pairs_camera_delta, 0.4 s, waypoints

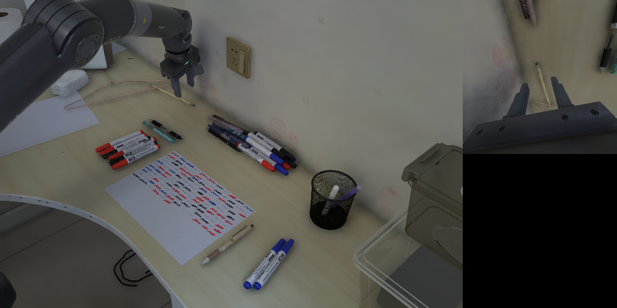R -138 -194 1246, 2 60 80, -62 64 -46, 46. Camera 1457, 0 -77 -64

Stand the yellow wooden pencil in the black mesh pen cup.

position x=-14 y=+21 z=+45 rotation rx=-4.6 ry=+5.1 rz=-3.7 grip=-22
